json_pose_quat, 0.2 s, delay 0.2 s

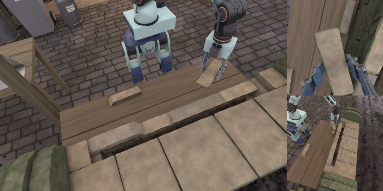R 550 107 332, 0 0 -100, 86 51 0, 59. Base. Camera 950 -309 919, -57 13 -81, 35 93 -10
{"arm": {"position": [0.550, 0.107, 0.332], "rotation": [0.000, -0.496, -0.868, -0.001], "gripper": 0.059}, "base": [0.000, 0.000, 0.000]}

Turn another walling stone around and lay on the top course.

{"arm": {"position": [0.614, 0.146, 0.374], "rotation": [0.000, -0.671, -0.741, -0.002], "gripper": 0.045}}
